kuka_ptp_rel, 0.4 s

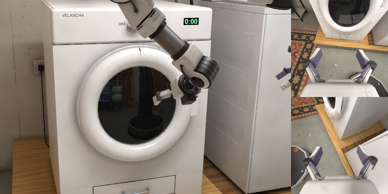R joints 102 10 93 106 -44 -2, 609 -178 867, 41 64 -65, 90 -41 16, 96. L joints 102 67 142 -36 79 132, 359 405 911, 80 9 -59, 9 -100 -3, 96. Torso joints 758. Camera -724 837 1267, 91 -29 -29, -30 -95 2

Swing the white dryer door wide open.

R: PTP_REL {A1 -0.12, A2 -0.05, A3 -0.38, A4 -0.34, A5 0.12, A6 0.53}
L: PTP_REL {A1 3.99, A2 -8.52, A3 -2.90, A4 9.72, A5 -3.78, A6 6.23}
L: GRIP(55.1)
